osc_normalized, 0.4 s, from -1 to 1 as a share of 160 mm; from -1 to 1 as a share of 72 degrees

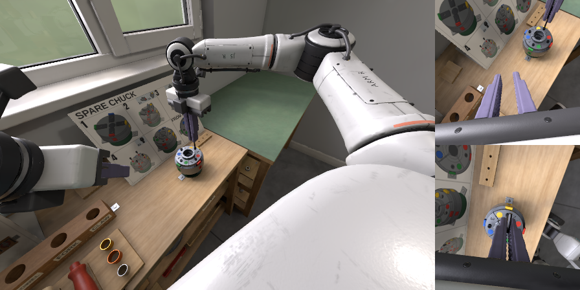R 506 -191 154, 0 2 -100, -92 -39 -1, 5. L 407 35 242, 47 -27 -84, -50 -87 0, 23. Base. Camera 137 -45 505, 58 -40 -71, -56 -83 0

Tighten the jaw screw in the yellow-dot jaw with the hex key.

[0.006, 0.003, 0.012, -0.003, 0.004, -0.592, 1.00, 0.000, 0.000, 0.000, 0.000, 0.000, 0.000, 0.65, 0.000, 0.000, 0.000]
